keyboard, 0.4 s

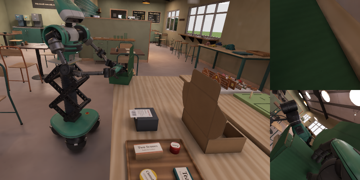R -124 431 1322, 35 74 58, 12 -64 76, 32, tips 15 24 125, 21 71 126, 4 70 126, -13 70 121, -27 72 109. L -53 477 1538, 85 41 34, -37 -2 93, 0, tips 12 -36 124, 17 -48 124, 4 -48 124, -10 -43 56, -22 -42 51. Base. Camera 1315, 2 39 92, 100 -5 0

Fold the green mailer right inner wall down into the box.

R> k1 middle 0 -1 -1 B 0 0 0.1
